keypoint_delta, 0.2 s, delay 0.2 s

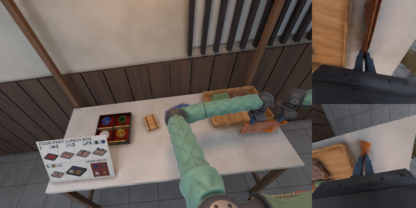R 690 940 643, 0 100 0, 6 0 -100, 7. L 520 940 634, 0 100 0, 6 0 -100, 7. Base. Camera 1878, -8 74 67, 99 10 0

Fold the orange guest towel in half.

R500500500500500505501500496 L500500500499500505500500496 B500500500
